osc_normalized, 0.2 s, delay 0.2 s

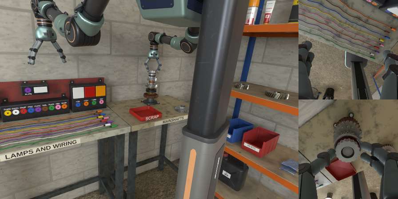R 501 -507 254, -1 0 -100, -74 -68 0, 46, tips 0 -32 145, 12 31 146, -12 31 146. L 607 186 340, 0 0 -100, 0 -100 0, 126, tips 0 75 145, 12 -74 147, -12 -74 147. Base. Camera -284 598 449, 56 -77 -30, -80 -60 6

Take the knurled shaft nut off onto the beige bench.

[0.002, -0.001, -0.001, -0.012, 0.000, -0.343, 0.35, 0.000, 0.000, 0.000, 0.000, -0.009, 0.000, 0.000, -0.009, 0.000, 0.000, 0.000, 0.000, 0.000, 0.000, 0.000, -1.00, 0.000, 0.000, 0.000, 0.000, 0.000, 0.000, 0.000, 0.000, 0.000, 0.000, 0.000, 0.000]
